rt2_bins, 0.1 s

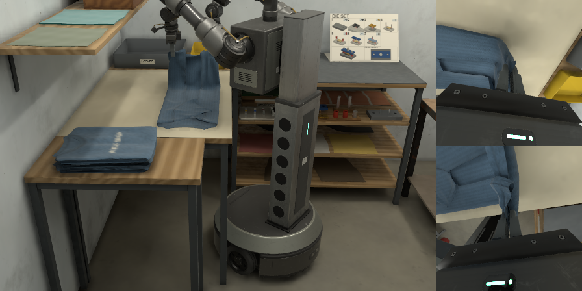R 407 -67 184, -8 11 -99, 59 -80 -14, 5. L 573 60 183, 9 -13 -99, 59 -79 16, 6. Base. Camera -990 1695 803, 55 -70 -45, -79 -62 0

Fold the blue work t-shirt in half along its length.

0 123 134 133 128 129 128 255 123 135 132 125 126 128 241 128 128 128
